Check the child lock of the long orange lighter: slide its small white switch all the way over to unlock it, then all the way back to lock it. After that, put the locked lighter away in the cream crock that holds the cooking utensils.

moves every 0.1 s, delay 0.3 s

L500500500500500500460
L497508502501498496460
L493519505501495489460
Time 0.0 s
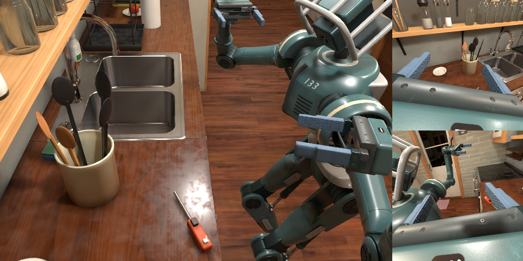C539 R536592495522506403403496478110e536658573 L542582355405507529530526592110e601654344

L489534509503491481460
L487546513504487476460
L487553516505484473460
L487555517506481473460
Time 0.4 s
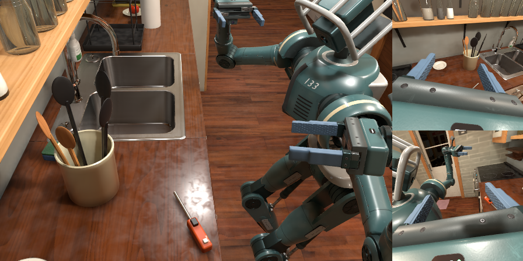C539 R536592494522506403403496478110e536658573 L540588357405517524528521594086e601654344

L486555517507479474460
L485554518508479477460
L483552520508478480460
L481550520507478482464
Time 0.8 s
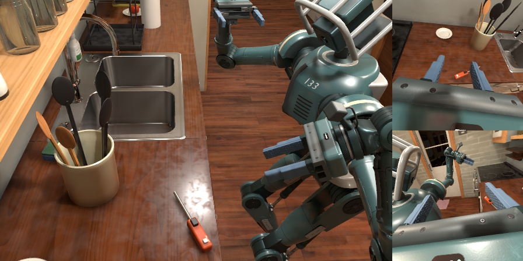C539 R536592495522506403403496478110e536658573 L534611364415552503507505600050e604652344

L480548520507478484500
L478547520508477485500
L477545519507476487500e481426508
L476544517506476488500
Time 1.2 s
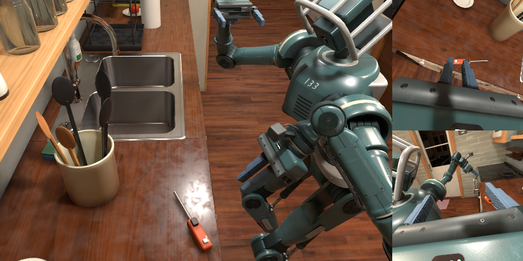C539 R536592495522506403403496478110e536658573 L525634372436575485473496596014e607641342

L477541514506477490500
L479537510505478492500
L484530506503480493500
L489523502502483495500
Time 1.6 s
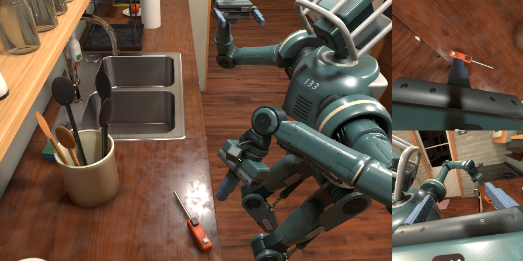C539 R536592495522506403403496478110e536658573 L515654380460588474440496580000e598611345

L494514501501489497500
L497505500
L499500500
hold
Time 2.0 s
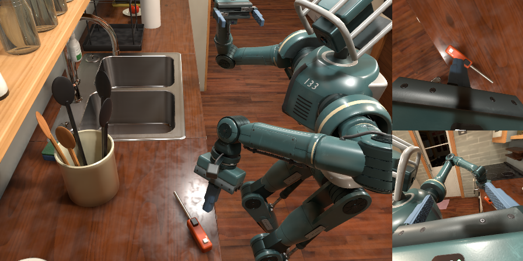C539 R536592495522506403403496478110e536658573 L509667382476592468420500560000e581598354

hold
L499506497
L498516491
L497525485
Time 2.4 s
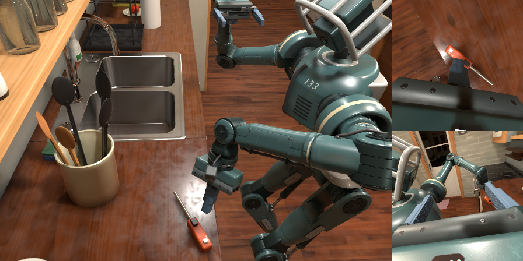C539 R536592495522506403403496478110e536658573 L509667382477592468419500559000e579597355

L496530482
L496528484e498516493
L497523487
L499514492
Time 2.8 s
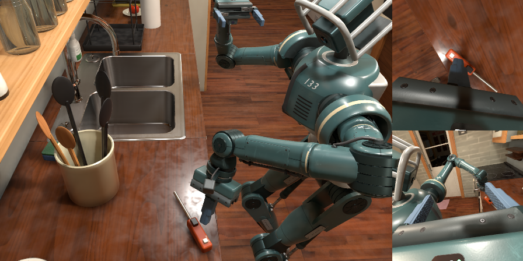C539 R536592495522506403403496478110e536658573 L508673378477592468420500559000e579600354

L500506497
hold
hold
hold
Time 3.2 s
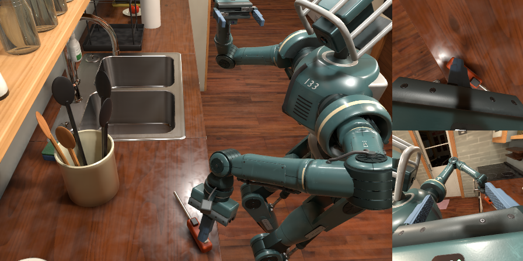C539 R536592494522506403403496478110e536658573 L507684372477592468420501559000e578605352

L501504500
L502511500
L502516499
L503518498
L503520498
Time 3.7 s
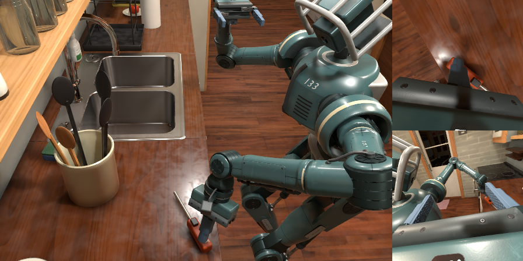C539 R536592495522506403403496478110e536658573 L507685372477592468420500559000e578605352

L503521498502499498500
hold
hold
L503520499
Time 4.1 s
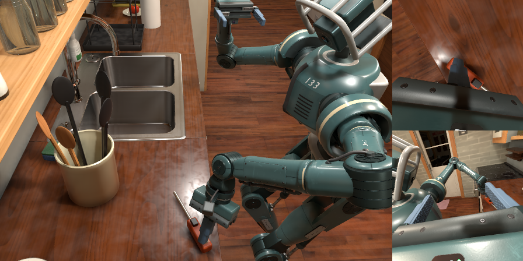C539 R537591495522506403403496478110e536658573 L507685372475591467420499560000e578606352

L502520501
L501520503
L500520505
L500520505
L500520505
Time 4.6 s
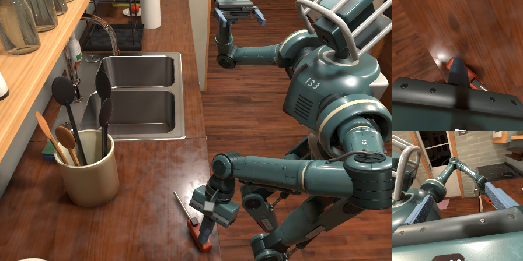C539 R537592495522506403403496478110e536658573 L507685372474591467419499559000e577606352

L501521504
L501521504
hold
hold
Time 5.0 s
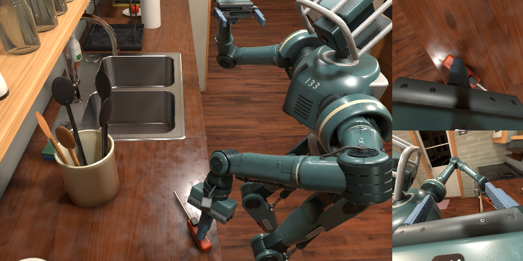C539 R537591495522506403403496478110e536658573 L505685375475591467419499559000e575605354

hold
L503521499
L505521495
L506521492
L508521488
